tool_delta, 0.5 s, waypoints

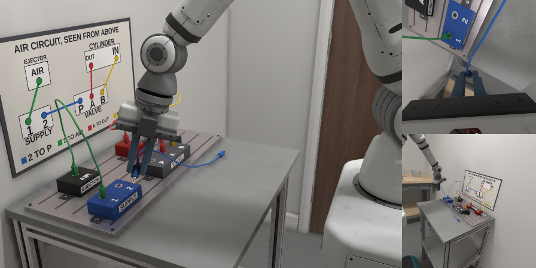R -127 344 689, -27 96 -10, 96 28 8, 14. Base. Camera 495, 0 37 93, 100 1 0

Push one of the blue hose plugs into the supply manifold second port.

R563495510496544450486 B500500500
